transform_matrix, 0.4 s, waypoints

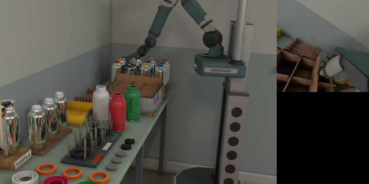R 559 -115 178, 11 14 -98, 88 -47 4, 3, tips 16 33 125, 16 60 125, 6 43 74. Base. Camera 312 2149 689, 8 -96 -27, -100 -9 4
matrix: 0.456 0.883 0.113 0.559 0.873 -0.468 0.135 -0.115 0.172 0.037 -0.984 0.178; gripper: 0.003; thumb: 0.016 0.033 0.125; index: 0.016 0.060 0.125; middle: 0.006 0.043 0.074
base: 0.000 0.000 0.000

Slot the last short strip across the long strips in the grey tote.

matrix: 0.456 0.882 0.118 0.561 0.873 -0.469 0.135 -0.118 0.174 0.041 -0.984 0.164; gripper: 0.004; thumb: 0.016 0.034 0.125; index: 0.015 0.061 0.125
base: 0.000 0.000 0.001
